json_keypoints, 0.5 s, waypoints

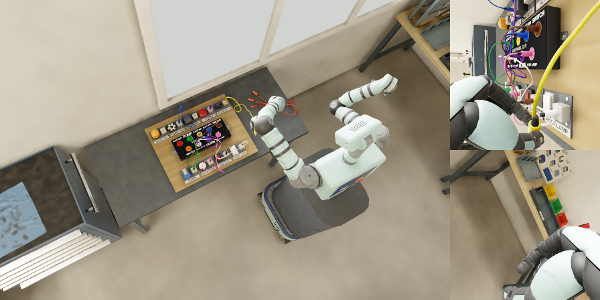R 270 -519 1060, -25 -4 -97, 17 -99 0, 11, tips 13 23 104, 13 55 105, 5 37 62. L 446 239 955, -51 25 -82, -44 -90 0, 2, tips 13 -29 103, 14 -49 104, 6 -38 53. Base. Camera -66 854 2694, 26 -22 -94, -47 -88 7
{"right": {"points": [300.1, -514.0, 1175.9, 267.2, -504.0, 1059.9, 272.2, -534.2, 1059.9], "thumb": [13.0, 22.7, 104.2], "index": [13.1, 55.3, 104.9], "middle": [5.5, 36.5, 62.2]}, "left": {"points": [507.8, 208.9, 1053.2, 441.2, 229.3, 954.8, 451.0, 249.2, 954.9], "thumb": [12.9, -28.9, 103.4], "index": [13.8, -49.5, 104.3], "middle": [5.5, -37.9, 52.5]}, "base": [0.0, 0.0, 0.000]}

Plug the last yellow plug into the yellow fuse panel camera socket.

{"right": {"points": [300.0, -512.8, 1176.3, 267.1, -503.1, 1060.3, 272.1, -533.2, 1060.3], "thumb": [12.7, 22.9, 104.0], "index": [12.6, 55.9, 104.7], "middle": [5.5, 36.6, 62.2]}, "left": {"points": [477.5, 310.3, 1093.4, 470.6, 304.6, 973.3, 480.9, 321.7, 973.5], "thumb": [14.4, -44.6, 97.9], "index": [16.0, -33.9, 98.0], "middle": [5.5, -38.0, 52.5]}}
